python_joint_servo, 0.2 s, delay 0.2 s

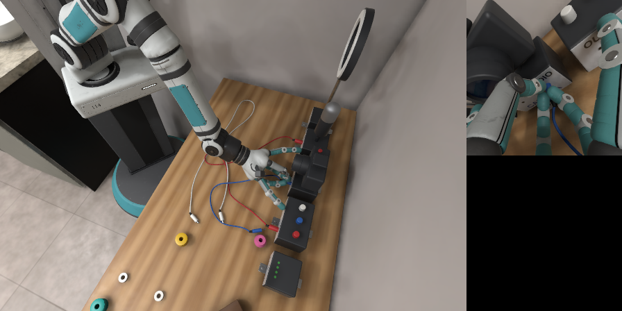R joints -26 47 108 159 41 17, 671 368 59, 68 60 -43, -41 -18 -90, 5, tips 0 -9 144, 95 -30 142, 8 8 145, -7 8 145, -96 -32 141. Torso joints 661. Camera 868 65 719, -46 27 -85, 51 86 -1
arm.servo_j([-0.459, 0.826, 1.886, 2.781, 0.723, 0.299])
arm.gripper.move(0.005)
arm.move_thumb(0.000, -0.009, 0.144)
arm.move_index(0.095, -0.030, 0.142)
arm.move_middle(0.008, 0.008, 0.145)
arm.move_ring(-0.007, 0.008, 0.145)
arm.move_little(-0.096, -0.032, 0.141)
torso.move(0.661)

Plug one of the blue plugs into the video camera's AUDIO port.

arm.servo_j([-0.455, 0.778, 1.928, 2.767, 0.717, 0.309])
arm.gripper.move(0.032)
arm.move_thumb(0.000, -0.023, 0.146)
arm.move_index(0.113, -0.037, 0.129)
arm.move_middle(0.015, 0.022, 0.147)
arm.move_ring(-0.014, 0.019, 0.146)
arm.move_little(-0.113, -0.036, 0.129)
